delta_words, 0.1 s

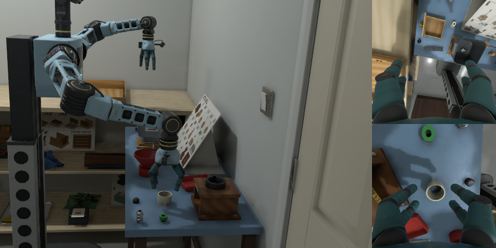R -34 575 1292, 0 100 0, -100 0 9, 61, tips 19 -39 131, 19 39 131, -19 39 131, -19 -39 131. L -186 281 2124, 0 100 -1, 34 -1 -94, 112, tips 19 66 131, 19 -66 131, -19 -66 131, -19 66 131. Base. Camera 653, 2 27 96, 100 -6 0

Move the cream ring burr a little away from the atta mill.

R right 0 open 1t500500500i500500500m500500500r500500500 L left 12 down 25 away 52 ccw 1 B500500500
